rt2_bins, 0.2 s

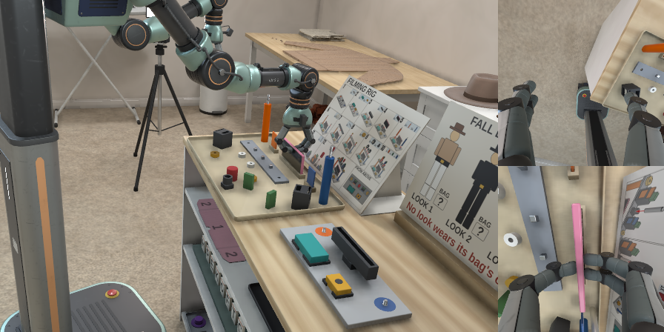R 585 -255 56, 0 0 -100, 95 -31 0, 6, tips 0 -13 130, 12 11 130, -12 10 131. L 567 183 218, 0 0 -100, 0 -100 0, 126, tips 0 75 145, 12 -74 147, -12 -74 147. Base. Camera -420 -1286 643, 58 71 -41, 80 -60 8

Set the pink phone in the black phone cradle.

0 128 128 129 128 128 128 255 128 134 124 128 124 125 128 124 125 128 128 128 128 128 128 0 128 128 128 128 128 128 128 128 128 128 128 128
